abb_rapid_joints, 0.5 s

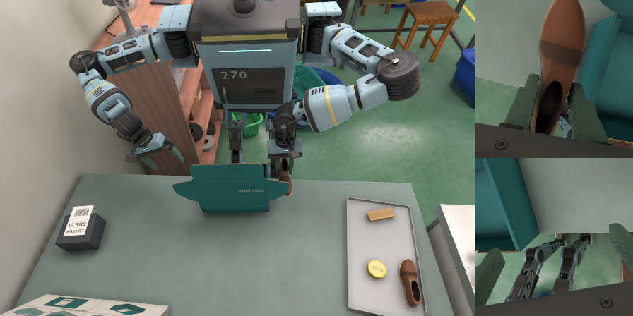R joints 98 72 -91 120 95 -66 43, 401 -278 507, 5 35 -94, 5 -94 -35, 110. L joints 118 33 -120 126 70 -67 102, 393 138 473, 23 2 -97, 8 -100 0, 32. Torso joints 480. Base. Camera 955 105 1280, -60 -13 -79, -10 99 -9
T_ROB_R: MoveAbsJ [97.9,71.6,-91.3,119.6,95.4,-66.4,42.7], vmax, fine, tool0;
T_ROB_R: g_MoveTo 109.7;
T_ROB_L: MoveAbsJ [118.3,33.1,-120.3,126.2,69.6,-67.2,102.2], vmax, fine, tool0;
T_ROB_L: g_MoveTo 31.6;
Set_torso [480.2];
Set_base [0.0,0.0,0.0];

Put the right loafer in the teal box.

T_ROB_R: MoveAbsJ [97.8,71.6,-91.3,119.6,95.3,-66.3,42.7], vmax, fine, tool0;
T_ROB_L: MoveAbsJ [114.4,12.5,-113.3,112.4,75.6,-70.1,106.5], vmax, fine, tool0;
T_ROB_L: g_MoveTo 21.9;
Set_base [-0.1,0.0,0.0];
